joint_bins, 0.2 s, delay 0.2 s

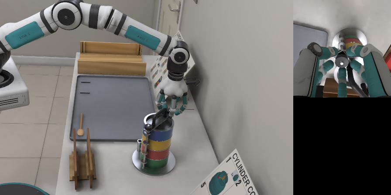R joints 32 50 60 0 69 122, 647 -364 220, 0 0 -100, -90 -44 0, 37, tips 0 -27 146, 25 -8 147, 16 21 146, -15 22 146, -25 -8 146. Torso joints 697. Base. Camera -69 -1286 997, 46 71 -53, 87 -49 9

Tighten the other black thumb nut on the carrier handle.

128 128 128 128 128 127 59 128 128 128 128 128 128 128 128 128 128 128 128 128 128 128 128 128 128 128
